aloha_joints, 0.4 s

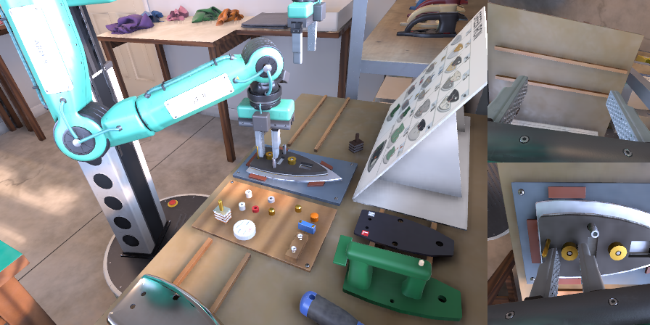R joints 1 9 -16 109 8 -107 117, 439 -195 844, 0 -1 -100, 99 -16 0, 22. L joints 82 23 -105 102 -101 74 -118, 515 44 987, -1 0 -100, 33 94 0, 91. Torso joints 802. Base. Camera 528 -794 1254, -20 79 -58, 98 17 -11
[1.428, 0.409, -1.833, 1.781, -1.767, 1.293, -2.059, 0.83, 0.011, 0.150, -0.274, 1.898, 0.147, -1.865, 2.050, 0.20, 0.802, 0.000, 0.000, 0.000]

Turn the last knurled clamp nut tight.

[1.428, 0.407, -1.833, 1.780, -1.766, 1.294, -2.059, 0.83, 0.049, 0.194, -0.310, 1.953, 0.206, -1.935, 1.918, 0.20, 0.802, 0.000, 0.000, 0.000]
